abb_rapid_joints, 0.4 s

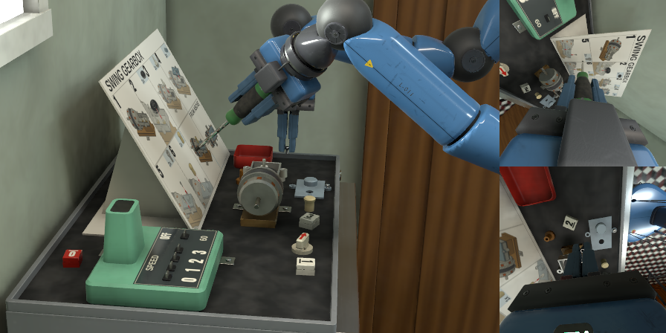R joints -9 34 71 0 -105 -86, 623 -131 90, 0 0 -100, -100 -8 0, 8. L joints -1 19 109 20 -84 69, 652 135 238, 66 -34 -67, 59 -31 74, 30. Torso joints 845. Base. Camera 428 1333 596, 17 -92 -35, -98 -18 2
T_ROB_R: MoveAbsJ [-8.8,33.7,71.2,0.0,-104.8,-85.8], vmax, fine, tool0;
T_ROB_R: g_MoveTo 7.8;
T_ROB_L: MoveAbsJ [-0.6,19.2,109.4,19.7,-84.3,69.2], vmax, fine, tool0;
T_ROB_L: g_MoveTo 29.7;
Set_torso [845.0];
Set_base [0.0,0.0,0.0];

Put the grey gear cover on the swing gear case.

T_ROB_R: MoveAbsJ [-8.9,30.9,70.5,0.0,-101.3,-85.8], vmax, fine, tool0;
T_ROB_R: g_MoveTo 0.0;
T_ROB_L: g_MoveTo 0.0;
Set_base [0.0,0.1,0.0];
